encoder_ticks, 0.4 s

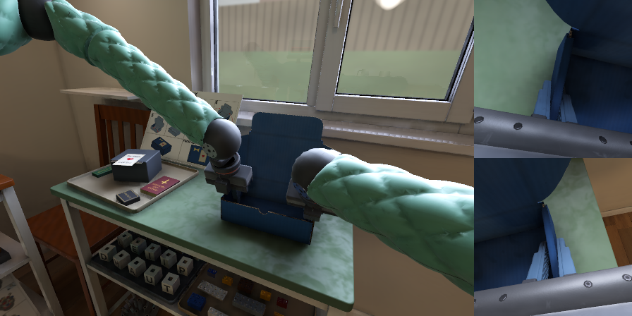R joints 95 65 -102 118 54 -56 58, 802 -325 799, 65 9 -76, 14 -99 0, 14. L joints 115 8 -123 102 87 -60 101, 762 -120 781, 36 6 -93, 15 -99 0, 9. Torso joints 468. Base. Camera 306 -401 1121, 80 48 -37, 52 -85 2
3124,2783,891,3392,2657,1407,2710,14,3361,2145,643,3208,3036,1365,3199,9,468,0,0,2048

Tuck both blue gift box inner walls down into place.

3107,2790,896,3401,2592,1434,2747,13,3355,2147,643,3206,3039,1369,3193,5,468,0,0,2048
